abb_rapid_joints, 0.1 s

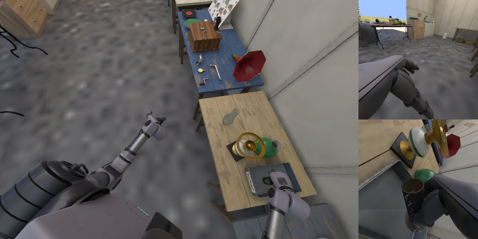R joints -6 29 93 26 -47 -43, 463 -478 798, 19 -45 -87, 82 56 -11, 37, tips 14 16 124, 22 68 125, 5 67 125, -12 43 56, -28 40 51. L joints -10 11 100 141 66 -56, 441 366 777, 64 10 -77, 12 -99 -3, 96, tips 15 12 123, 26 -105 124, 5 -106 125, -16 -106 122, -40 -102 103. Torso joints 508. Base. Camera 209 31 1597, 33 21 -92, 53 -85 0
T_ROB_R: MoveAbsJ [-5.8,29.0,92.9,25.6,-46.6,-42.8], vmax, fine, tool0;
T_ROB_R: g_MoveTo 36.5;
T_ROB_R: Set_thumb [14.3,16.3,124.2];
T_ROB_R: Set_index [22.4,68.1,125.1];
T_ROB_R: Set_middle [5.0,67.5,125.1];
T_ROB_R: Set_ring [-11.8,42.7,55.6];
T_ROB_R: Set_little [-27.7,40.1,51.2];
T_ROB_L: MoveAbsJ [-9.9,10.5,99.9,140.8,65.5,-56.3], vmax, fine, tool0;
T_ROB_L: g_MoveTo 96.0;
T_ROB_L: Set_thumb [15.0,12.0,123.1];
T_ROB_L: Set_index [25.9,-105.4,124.4];
T_ROB_L: Set_middle [5.0,-106.2,125.3];
T_ROB_L: Set_ring [-16.1,-106.4,121.7];
T_ROB_L: Set_little [-39.7,-102.0,103.2];
Set_torso [507.6];
Set_base [0.0,0.0,0.0];

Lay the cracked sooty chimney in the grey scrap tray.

T_ROB_R: MoveAbsJ [-4.9,27.1,89.1,25.4,-43.9,-45.2], vmax, fine, tool0;
T_ROB_R: g_MoveTo 21.8;
T_ROB_R: Set_thumb [16.5,38.6,120.0];
T_ROB_R: Set_index [21.4,56.8,122.2];
T_ROB_R: Set_middle [5.0,57.3,121.7];
T_ROB_R: Set_ring [-11.6,42.4,55.9];
T_ROB_R: Set_little [-27.3,39.4,50.8];
Set_base [0.0,-0.1,0.0];
